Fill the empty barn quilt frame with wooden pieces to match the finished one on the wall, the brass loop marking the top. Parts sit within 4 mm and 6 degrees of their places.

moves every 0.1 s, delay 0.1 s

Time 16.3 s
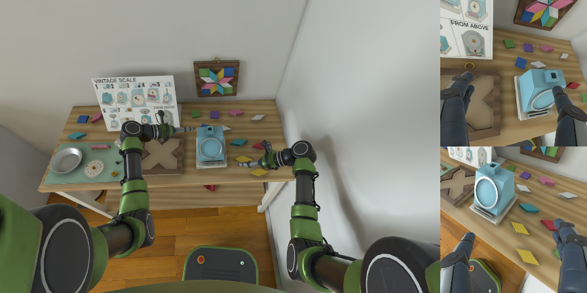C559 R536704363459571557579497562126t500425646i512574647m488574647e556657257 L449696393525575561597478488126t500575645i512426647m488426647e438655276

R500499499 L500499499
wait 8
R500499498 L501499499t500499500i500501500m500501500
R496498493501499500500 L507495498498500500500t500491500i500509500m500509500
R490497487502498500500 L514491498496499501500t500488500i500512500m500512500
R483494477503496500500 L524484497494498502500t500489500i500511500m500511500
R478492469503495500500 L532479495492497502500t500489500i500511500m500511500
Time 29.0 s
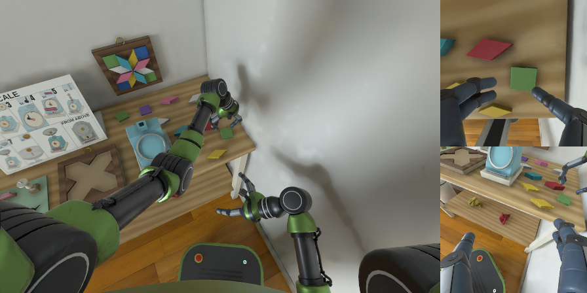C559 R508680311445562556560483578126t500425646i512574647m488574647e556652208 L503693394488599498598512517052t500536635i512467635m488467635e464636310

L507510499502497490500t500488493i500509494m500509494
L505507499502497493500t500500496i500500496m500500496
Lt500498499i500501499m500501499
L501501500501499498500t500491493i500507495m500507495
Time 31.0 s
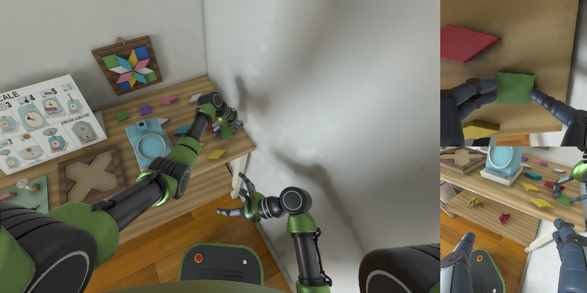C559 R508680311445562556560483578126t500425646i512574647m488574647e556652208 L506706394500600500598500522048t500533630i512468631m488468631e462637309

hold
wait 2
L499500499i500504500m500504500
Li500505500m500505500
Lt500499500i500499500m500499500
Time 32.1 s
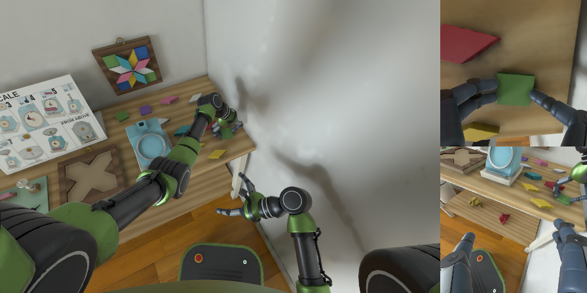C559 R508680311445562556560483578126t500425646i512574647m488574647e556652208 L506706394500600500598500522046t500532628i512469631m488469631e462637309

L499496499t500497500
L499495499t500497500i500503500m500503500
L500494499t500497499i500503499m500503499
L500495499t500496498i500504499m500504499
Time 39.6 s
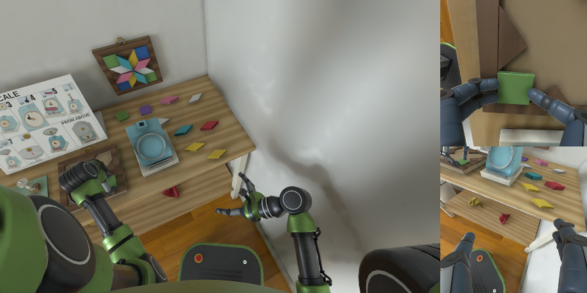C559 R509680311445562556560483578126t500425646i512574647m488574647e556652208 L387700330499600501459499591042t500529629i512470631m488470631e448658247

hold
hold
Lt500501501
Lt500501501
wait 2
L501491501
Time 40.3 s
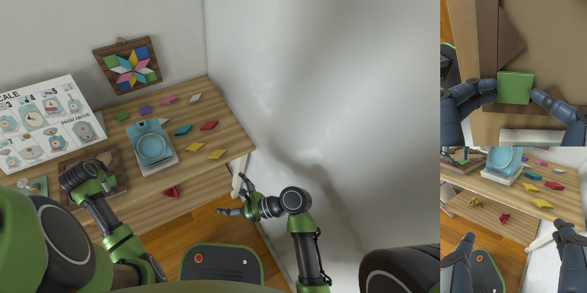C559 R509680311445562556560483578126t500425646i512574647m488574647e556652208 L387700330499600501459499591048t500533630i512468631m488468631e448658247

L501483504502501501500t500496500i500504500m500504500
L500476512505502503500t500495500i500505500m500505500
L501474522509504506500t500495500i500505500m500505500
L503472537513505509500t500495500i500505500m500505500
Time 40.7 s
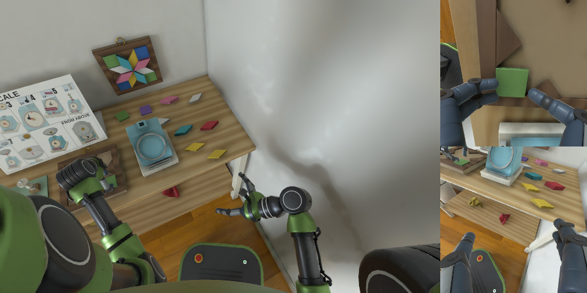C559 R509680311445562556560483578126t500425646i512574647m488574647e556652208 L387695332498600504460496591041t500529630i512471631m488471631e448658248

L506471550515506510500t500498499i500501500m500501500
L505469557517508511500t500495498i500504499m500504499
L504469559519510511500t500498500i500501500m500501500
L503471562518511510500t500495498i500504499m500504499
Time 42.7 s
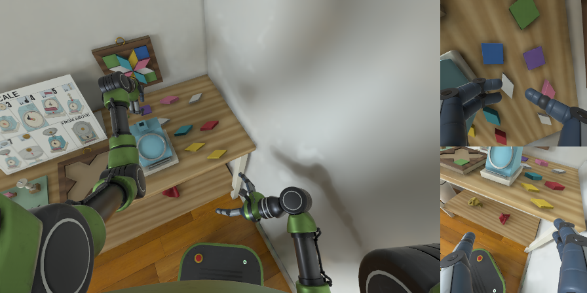C559 R508680311445562556560483578126t500425646i512574647m488574647e556652208 L413680413500599511506489599033t500525630i512475631m488475631e430641305

L532541494492503500500
L522532493492503499500
L514524495493502499500
L506514497
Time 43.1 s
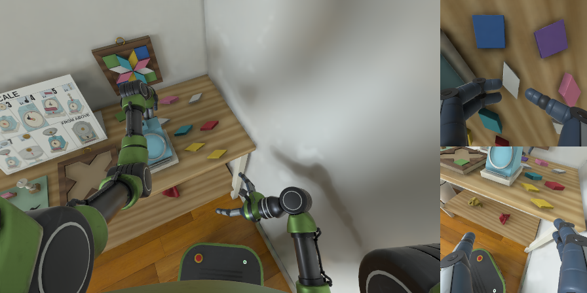C559 R508680311445562556560483578126t500425646i512574647m488574647e556652208 L423693412500600503509497600033t500525630i512475631m488475631e435641307

L503507498
hold
hold
hold
L500506499
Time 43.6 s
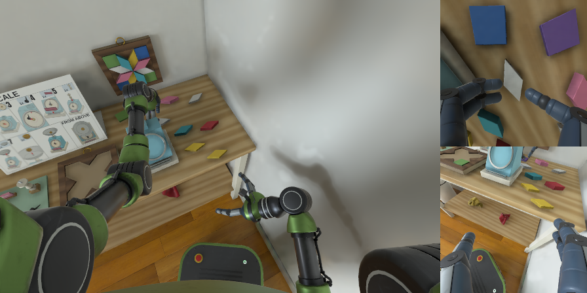C559 R508680311445562556560483578126t500425646i512574647m488574647e556652208 L424696411500600500509500600033t500525630i512475631m488475631e435640308

L500512499500501500500
L500520499
L500522498
L500520499
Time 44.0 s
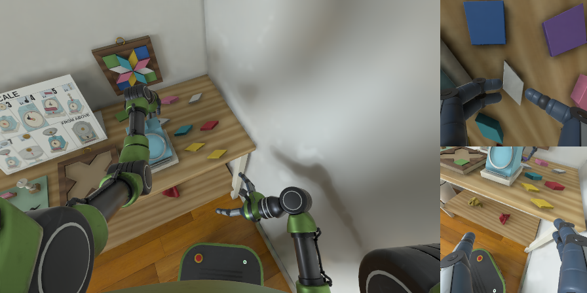C559 R508680311445562556560483578126t500425646i512574647m488574647e556652208 L424700411500600500510500600033t500525630i512475631m488475631e435640308

L500516499
hold
L500504499
hold
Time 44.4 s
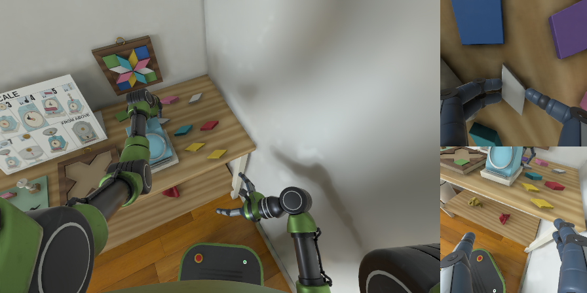C559 R508680311445562556560483578126t500425646i512574647m488574647e556652208 L424705411500600500510500599033t500525630i512475631m488475631e435639309

hold
Li500501500m500501500
Lt500496498i500503498m500503498
hold
L500498499i500503499m500503499
L500497499
L500496499t500498500
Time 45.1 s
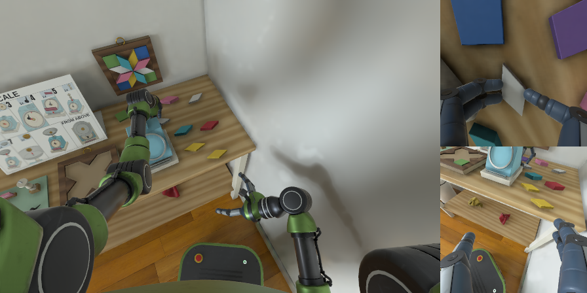C559 R508680311445562556560483578126t500425646i512574647m488574647e556652208 L424705411500600500510500599029t500523628i512477630m488477630e435639309

L500495499t500498500i500502500m500502500
L500494499t500497499i500503499m500503499
Lt500496499
L500496499t500495498i500504499m500504499
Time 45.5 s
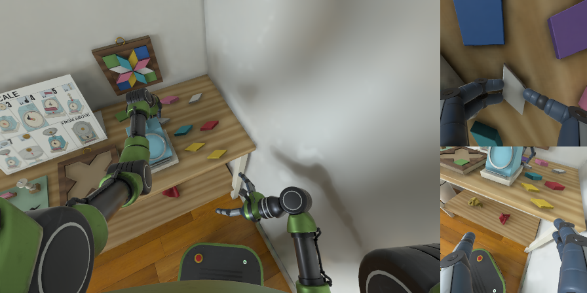C559 R508680311445562556560483578126t500425646i512574647m488574647e556652208 L424704411500600500510500599027t500522628i512478630m488478630e435639308

hold
Lt500494497i500505498m500505498
Lt500493497m500506498
Li500506498
hold
L500495499501500500500t500492496i500507497m500507497
L499488499
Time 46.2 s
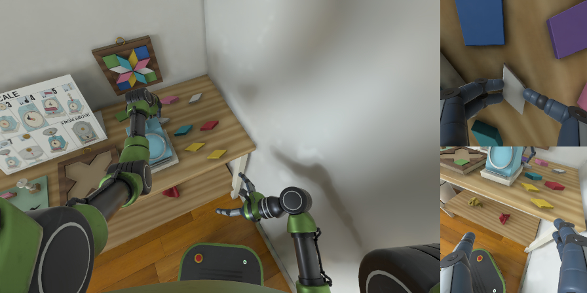C559 R508680311445562556560483578126t500425646i512574647m488574647e556652208 L424703411500600500510500599027t500522628i512478630m488478630e435639308

L493481500504501501500t500491495m500508497
L484477501508501501500
L471475501513503502500
L458473498517506501500
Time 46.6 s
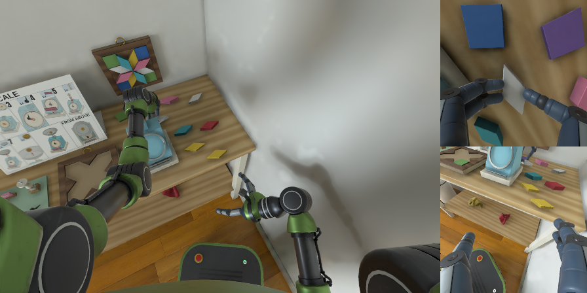C559 R508680311445562556560483578126t500425646i512574647m488574647e556652208 L422699411500600503511497599027t500522628i512478630m488478630e434641307

L447474493519509500500
L439476488519513498500
L438478479517514498500
L441479468515513499500
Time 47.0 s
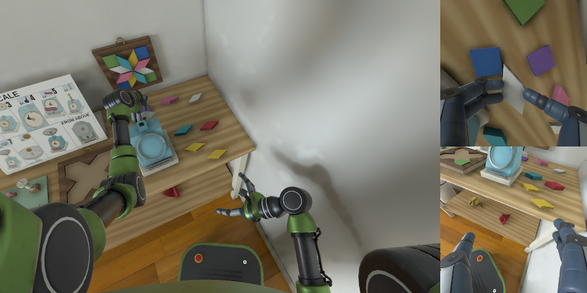C559 R508680311445562556560483578126t500425646i512574647m488574647e556652208 L407691411501598521519479596027t500522628i512478630m488478630e429645299

L452481456512508503500
L465482448510500508500
L475486443507493513500
L478492441505489516500
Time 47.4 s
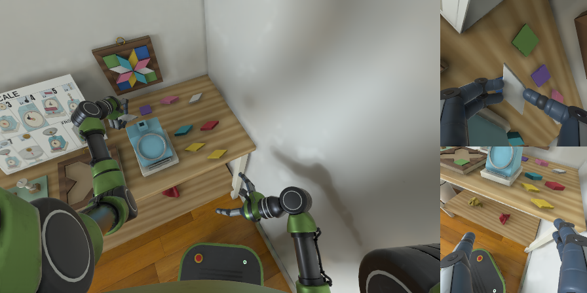C559 R509680311445562556560483578126t500425646i512574647m488574647e557652208 L391685400502594535529466589027t500522628i512478630m488478630e425649288

L477500441501491515500
L474510440498497512500
L476513439493502507500
L481510435489504503500
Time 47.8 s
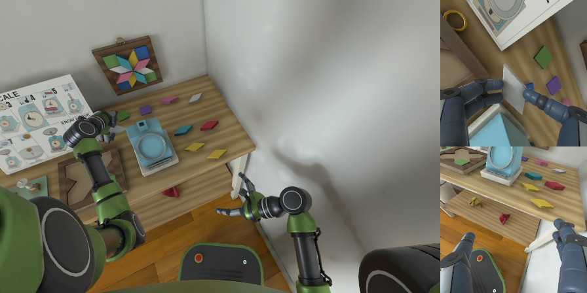C559 R508680311445562556560483578126t500425646i512574647m488574647e556652208 L383684382484591538526467591027t500522628i512478630m488478630e431655273

L484505433485505499500
L485502432483505496500
L485505436481505492500
L487509443481505490500
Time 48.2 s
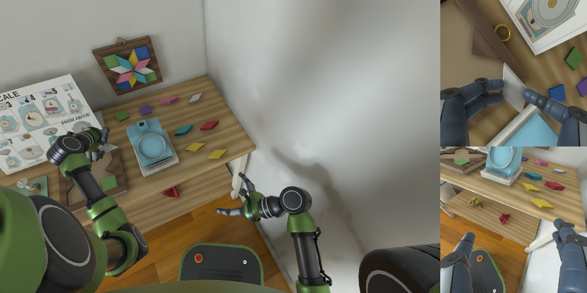C559 R509680311445562556560483578126t500425646i512574647m488574647e556652208 L377687362484595527531479593027t500522628i512478630m488478630e433657265

L493513450482505489500
L500515457484504489500
L506515466487502491500
L507515477491501494500
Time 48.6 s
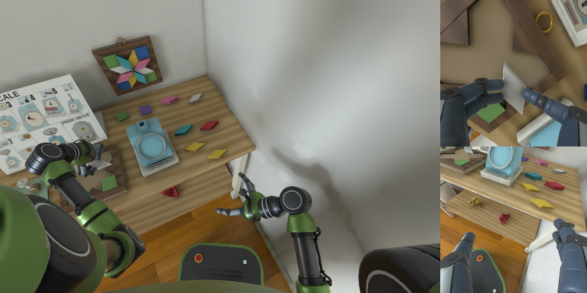C559 R509680311445562556560483578126t500425646i512574647m488574647e556652208 L374691345496599509534493594027t500522628i512478630m488478630e431657265

L506513487495500496500
hold
L501503497499500499500
hold
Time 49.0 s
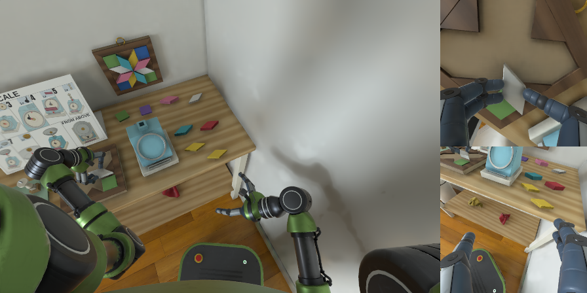C559 R509680311445562556560483578126t500425646i512574647m488574647e556652208 L375696339501600502535498594027t500522628i512478630m488478630e431657265

hold
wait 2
L501501499
L501502499499500500500
L501504499
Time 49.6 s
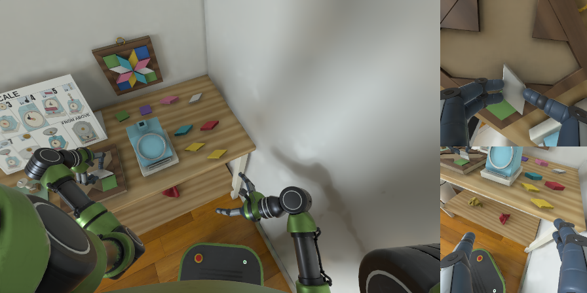C559 R509680311445562556560483578126t500425646i512574647m488574647e556652208 L375696339502600501535498594027t500522628i512478630m488478630e431657265

L501506499
L501507499
L501508499
L501506499
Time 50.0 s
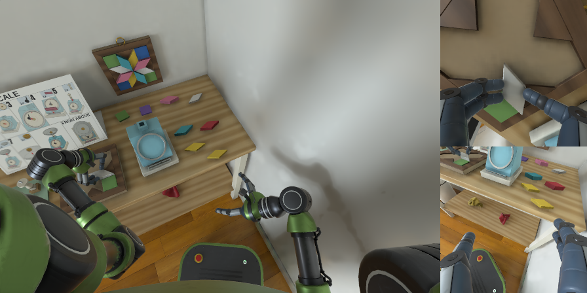C559 R509680311445562556560483578126t500425646i512574647m488574647e556652208 L376698339502600500535499594027t500522628i512478630m488478630e431657265

L500505499
hold
hold
hold
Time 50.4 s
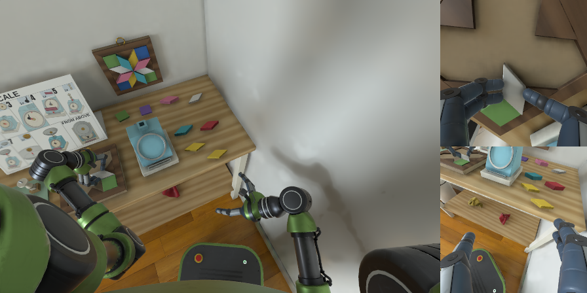C559 R509680311445562556560483578126t500425646i512574647m488574647e556652208 L376699339502600500535499594027t500522628i512478630m488478631e431657264

L500500499
L500499499t500493497i500506498m500506497
Lt500498499i500502499m500502499
Lt500501500i500499500m500499500
Lt500502500i500498500m500498500
hold
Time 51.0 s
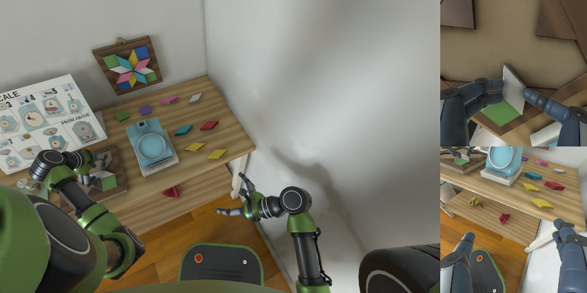C559 R509680311445562556560483578126t500425646i512574647m488574647e556652208 L376699339502600500535499594028t500522628i512478630m488478631e431657264

hold
Lt500501501i500499500m500499500
Lt500501501
Lt500501501
Lt500501501
L501499499
hold
hold
L501499499
hold
L501499499
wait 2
R498502493499499500500 L501492500501500501500
R496505486498498500500 L502485502502500502500t500504500i500496500m500496500
